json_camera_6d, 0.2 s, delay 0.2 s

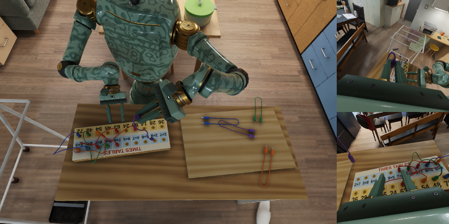R -233 33 873, 8 98 20, -99 11 -11, 45. L -79 14 566, -84 46 28, -32 -84 43, 13. Base. Camera 1849, 4 -46 -89
{"right": {"position": [-0.233, 0.033, 0.873], "rotation": [0.131, 0.191, -0.973, -0.988, 0.106, -0.113], "gripper": 0.045}, "left": {"position": [-0.079, 0.014, 0.566], "rotation": [-0.431, -0.270, -0.861, -0.324, -0.844, 0.427], "gripper": 0.013}, "base": [0.000, 0.000, 0.000]}

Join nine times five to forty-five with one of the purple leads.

{"right": {"position": [-0.196, 0.053, 0.884], "rotation": [0.119, 0.013, -0.993, -0.987, 0.108, -0.117], "gripper": 0.045}, "left": {"position": [-0.129, 0.001, 0.570], "rotation": [-0.456, -0.371, -0.809, -0.090, -0.885, 0.457], "gripper": 0.000}, "base": [0.000, 0.000, 0.000]}
